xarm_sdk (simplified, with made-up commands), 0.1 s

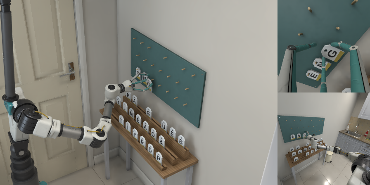R 909 -33 354, 100 4 -1, -1 0 -100, 60, tips 0 -36 200, 32 18 200, -32 18 200. Base. Camera -220 -1792 1536, 44 73 -52, 86 -51 1
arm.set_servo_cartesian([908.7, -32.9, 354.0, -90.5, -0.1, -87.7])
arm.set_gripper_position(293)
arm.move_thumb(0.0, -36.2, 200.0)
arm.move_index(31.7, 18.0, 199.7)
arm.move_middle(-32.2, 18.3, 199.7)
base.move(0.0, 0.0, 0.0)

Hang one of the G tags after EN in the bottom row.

arm.set_servo_cartesian([922.6, -32.2, 354.5, -90.5, -0.1, -87.7])
arm.set_gripper_position(228)
arm.move_thumb(0.0, -38.6, 200.0)
arm.move_index(19.7, 18.0, 196.7)
arm.move_middle(-18.2, 17.2, 196.7)
base.move(-0.2, 0.1, 0.0)
